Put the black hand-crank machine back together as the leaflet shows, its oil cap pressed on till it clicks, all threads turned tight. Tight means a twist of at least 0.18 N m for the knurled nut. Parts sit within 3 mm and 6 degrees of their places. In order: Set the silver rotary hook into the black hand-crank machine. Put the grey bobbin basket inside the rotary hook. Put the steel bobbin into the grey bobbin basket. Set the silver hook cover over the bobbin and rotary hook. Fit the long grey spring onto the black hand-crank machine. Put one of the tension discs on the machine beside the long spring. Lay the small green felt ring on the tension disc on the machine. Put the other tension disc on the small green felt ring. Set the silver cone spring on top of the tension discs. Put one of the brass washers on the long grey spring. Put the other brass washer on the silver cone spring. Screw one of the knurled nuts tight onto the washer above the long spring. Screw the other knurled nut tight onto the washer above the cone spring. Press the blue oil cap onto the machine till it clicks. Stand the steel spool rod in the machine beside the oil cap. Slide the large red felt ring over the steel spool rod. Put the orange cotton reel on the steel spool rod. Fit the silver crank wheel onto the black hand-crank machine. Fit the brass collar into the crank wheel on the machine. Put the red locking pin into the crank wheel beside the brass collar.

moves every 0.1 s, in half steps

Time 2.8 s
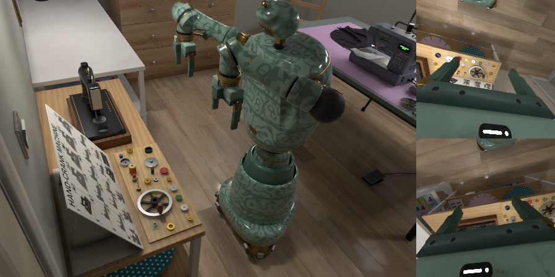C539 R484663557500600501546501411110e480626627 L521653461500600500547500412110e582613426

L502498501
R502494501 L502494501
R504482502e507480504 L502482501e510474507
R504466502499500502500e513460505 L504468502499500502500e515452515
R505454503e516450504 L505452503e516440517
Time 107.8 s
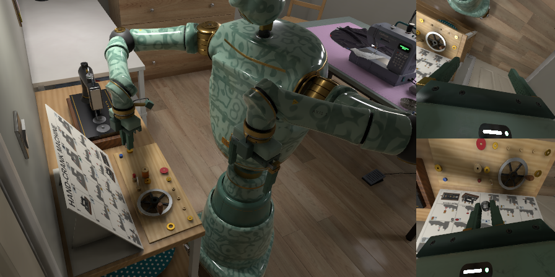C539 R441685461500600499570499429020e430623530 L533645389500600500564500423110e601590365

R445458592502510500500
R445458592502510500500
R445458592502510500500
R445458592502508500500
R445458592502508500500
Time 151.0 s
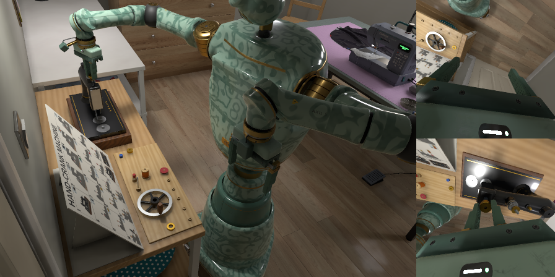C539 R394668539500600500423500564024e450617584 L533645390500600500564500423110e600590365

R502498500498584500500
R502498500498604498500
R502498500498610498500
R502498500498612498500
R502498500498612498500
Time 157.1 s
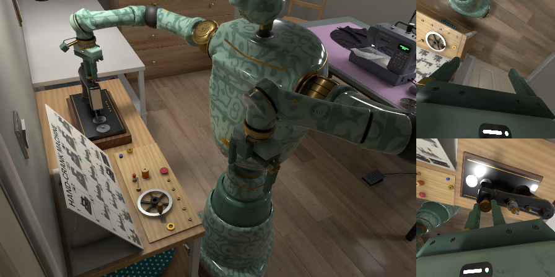C539 R394668539500600500418500557024e451618585 L533645389500600500564500423110e600590365

R500500500500544498500
R500500500500584498500
R500500500498604498500
R500500500498612498500
R500500500498612498500
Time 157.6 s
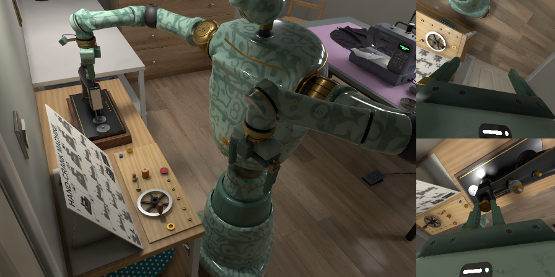C539 R394668539500600500477500597023e450618584 L533645389500600500564500423110e600590365

R500500500498612498500
R500498500498612498500
R500498500498612498500
R500500500498612498500
R500500500498612500500
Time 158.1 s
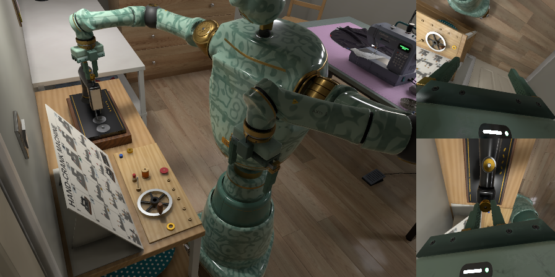C539 R394668539500600500578500562023e450618584 L533645389500600500564500423110e600590365

R500500500498612500500
R500500500498612498500
R500498500496612497500
R500498500496612497500
R502498500498612498500
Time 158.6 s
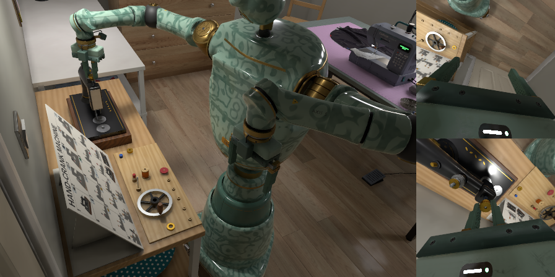C539 R394668539500600500593500464023e451618585 L533645390500600500564500423110e600590365

R502500500498612498500
R502500500498612498500
R502498500498610498500
R502498500497610496500
R502498500496612497500
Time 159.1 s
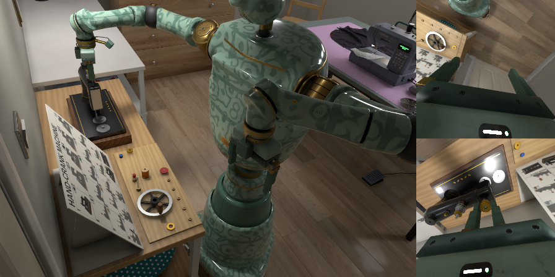C539 R394668539499600501528501404023e451618585 L533645389500600500564500423110e600590365

R502500500496612497500
R502500500496612497500
R502500500496614497500
R502500500498612498500
R502500500498608498500
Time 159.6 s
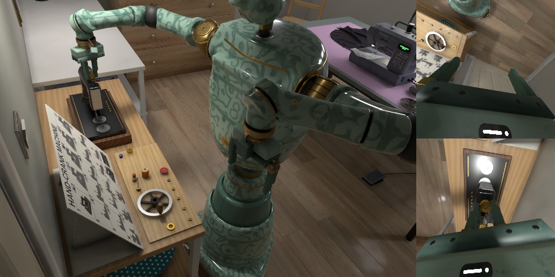C539 R394668539500600501425500434023e451618584 L533645389500600500564500423110e600590365

R502500500498596498500
R502500500498578498500
R502498500498546500500
hold
hold
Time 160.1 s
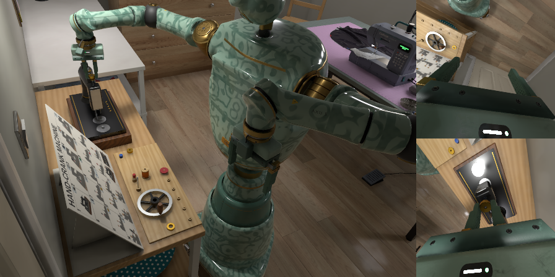C539 R394668539500600501403500475023e451618584 L533645389500600500564500423110e600590365

hold
R500498498500470500510
R500498498500436500500
R502500500500412502500
R502500502500396502500
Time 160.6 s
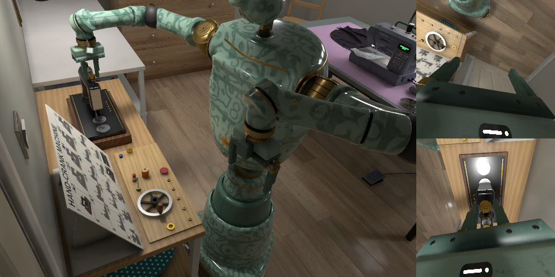C539 R395668539500600500426500432033e451618584 L533645389500600500564500423110e600590365

R500500502502390502500
R500498500502388502500
R500498500502388502500
R502500500500388502500
R500500500500388502500
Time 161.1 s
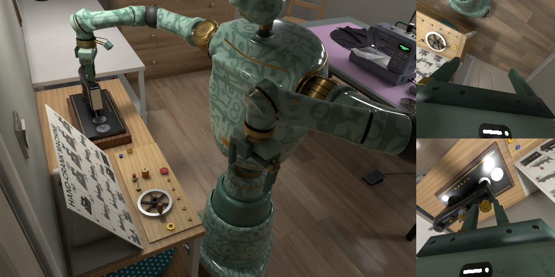C539 R394668539500600499520500402033e451618585 L533645389500600500564500423110e600590365

R500498500502388502500
R502500500502388502500
R502500500502388502500
R500498500502388502500
R500500500502388502500
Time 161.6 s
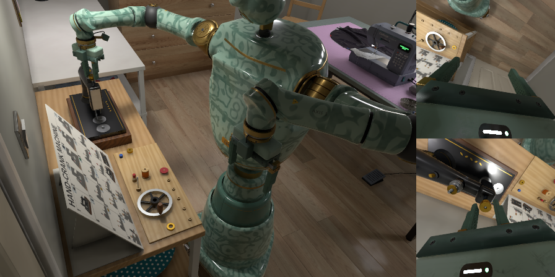C539 R394668539500600500595500467033e451618584 L533645389500600500564500423110e600590365

R500500500502388502500
R500498500502388502500
R502498500500388502500
R502500500500390502500
R500500502502388502500
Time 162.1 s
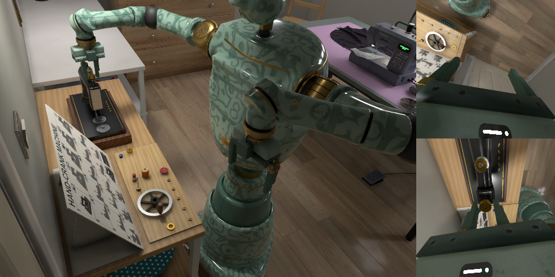C539 R394668539500600500577500564033e451618584 L533645389500600500564500423110e600590365

R500500500502388502500
R502500500502388502500
R502498500502388502500
R500498502500388502500
R500500500500388502500
